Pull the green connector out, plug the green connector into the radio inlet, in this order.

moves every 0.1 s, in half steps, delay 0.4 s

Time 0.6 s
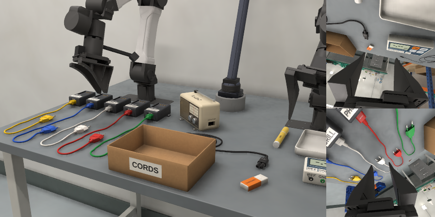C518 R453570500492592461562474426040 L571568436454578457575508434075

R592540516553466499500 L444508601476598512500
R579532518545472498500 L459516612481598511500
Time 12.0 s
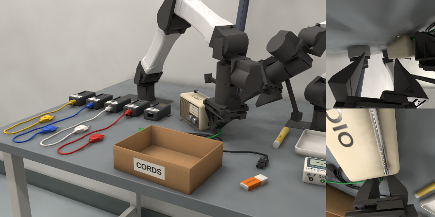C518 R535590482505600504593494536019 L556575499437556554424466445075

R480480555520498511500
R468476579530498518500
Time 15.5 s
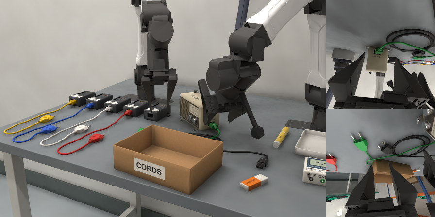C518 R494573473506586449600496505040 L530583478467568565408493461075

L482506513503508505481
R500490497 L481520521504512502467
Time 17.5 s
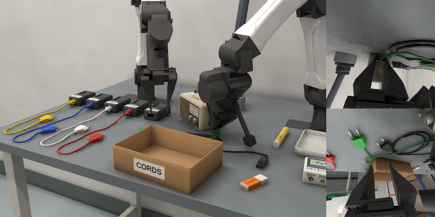C518 R494573472507585448600495505040 L529589483474567569406497467019

L477368700596530535500
L479350720608536539500
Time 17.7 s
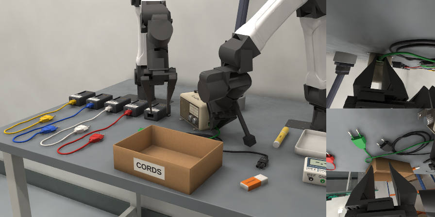C518 R494573472507585448600495505040 L529589484473567569406497466019

L479346725611538539500
L480350719608538539500
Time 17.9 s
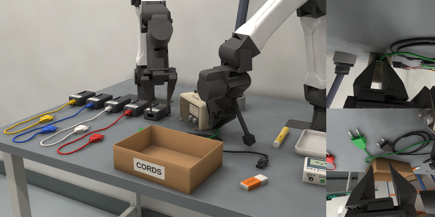C518 R494573472507585448600495505040 L528588485472566570406497466019

L478372691597534534500
L472396659581528529500
L473418632568522523500
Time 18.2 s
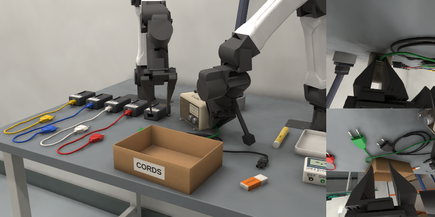C518 R494573472507585448600495505040 L527588486471566570406496465019

L474438606554516518500
L479454578539512514500
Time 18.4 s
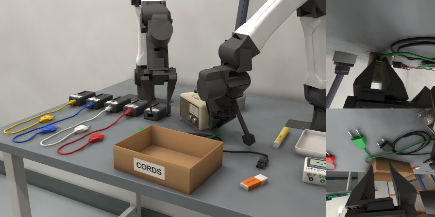C518 R494573472507585448600495505040 L528588486472566570406497466019

L482472551526508509500
L489488522512504504500
L497504495500500500500
L503514473489498495500
L509520457483496493500
L509522454480496492500
L508518463483498493500
L500508486490500497500
L494498509498502501500
L492496513500502503500
L492496513500502503500
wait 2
L489480540513504508500
L481462570526508516500
L477444599541512520500
L474426626554518525500
L472406652570522529500
L472386676583526535500
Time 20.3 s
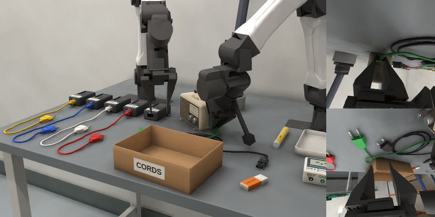C518 R494573472507585448600495505040 L529589484473567569406498466019

L472366700597532537500
L474344724612536541500
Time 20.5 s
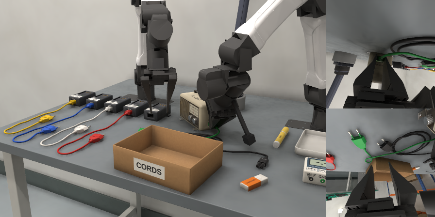C518 R494573472507585448600495505040 L528588485473567569406497466019

L479322745627542545500
L483304761638548547500
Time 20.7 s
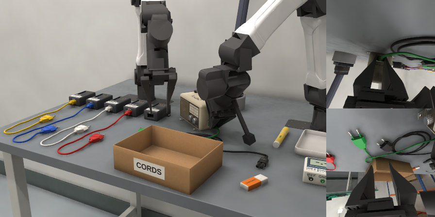C518 R494573472507585448600495505040 L528588485472567569406497465019

L486300762641550548500
L483304754638550547500
R500500500500500500500 L500500500500500500500
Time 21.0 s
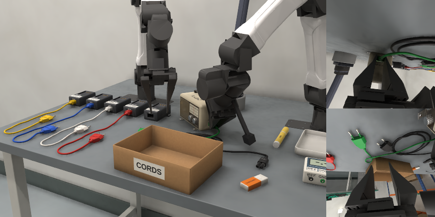C518 R494573472507585448600495505040 L527588486471566569407496465019

L503500500
hold
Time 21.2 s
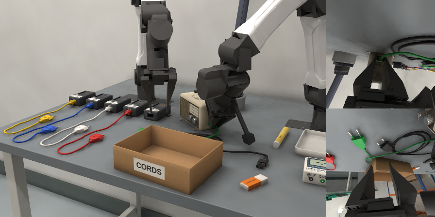C518 R494573472507585448600495505040 L527588487470566569407496464019

hold
hold
